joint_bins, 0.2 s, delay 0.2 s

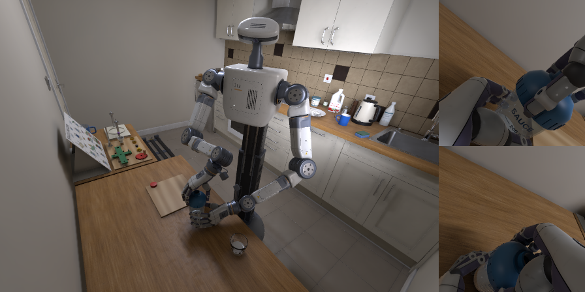R joints 35 3 -59 90 -7 -108 96, 525 -7 980, 6 5 -100, 71 -70 1, 72, tips 15 6 125, 22 92 125, 4 95 125, -13 91 122, -28 87 110. L joints 13 22 -46 76 -30 14 134, 521 -9 917, 8 -97 -25, -100 -8 0, 60, tips 18 -13 128, 26 -88 129, 2 -88 132, -12 -104 121, -28 -102 103. Torso joints 881. Camera 1038 363 1620, -76 -41 -50, -50 86 5

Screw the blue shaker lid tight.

128 127 128 126 128 128 128 153 128 128 128 128 128 128 128 128 128 128 128 128 128 129 128 128 128 128 128 128 129 128 121 128 128 128 128 128 128 128 128 128 128 128 128 128 128 128 128
